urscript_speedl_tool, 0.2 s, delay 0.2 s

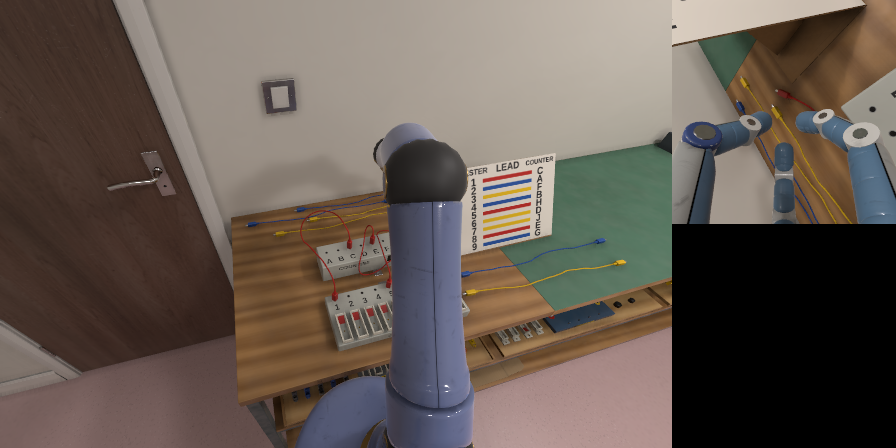R 246 542 681, 51 77 38, -70 63 -34, 25, tips 0 -21 147, 18 10 147, -18 10 146. Base. Head -15 44. Camera 1509, 0 69 72, 100 0 0

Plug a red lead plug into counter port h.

speedl(in_tool([-0.065, 0.039, 0.199, 0.18, 0.07, -0.15]), a=5)
rq_move(209)
set_thumb([0.000, 0.000, 0.000])
set_index([0.000, 0.000, 0.000])
set_middle([0.000, 0.000, 0.000])
set_base([0.000, 0.000, 0.00])
set_head([0.00, 0.00])
